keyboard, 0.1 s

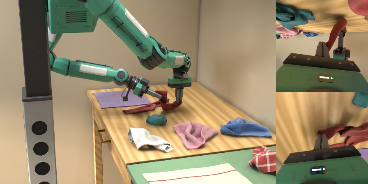R 207 652 1948, -1 100 -1, -93 -2 -36, 4. L 103 602 1865, 90 41 -15, 23 -15 96, 2. Base. Camera 846, 0 30 95, 100 0 0

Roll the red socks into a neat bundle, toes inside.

R> r11 w1 q2 L> x2
